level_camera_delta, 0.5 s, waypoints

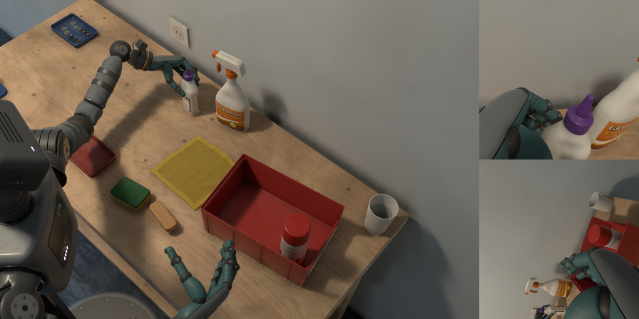R -73 864 407, -26 -14 96, 87 40 29, 96, tips 15 -12 123, 21 106 124, 4 106 125, -13 107 122, -28 104 102. L -152 1131 1062, 57 62 -54, -68 0 -73, 38, tips 15 -16 124, 21 -67 126, 4 -71 125, -13 -71 121, -27 -66 109. Camera 1227, 0 82 58, 100 0 0

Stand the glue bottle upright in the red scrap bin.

R500500499500500500500 L495432452500496500485t502472494i499516495m501506498r501503500l500500500
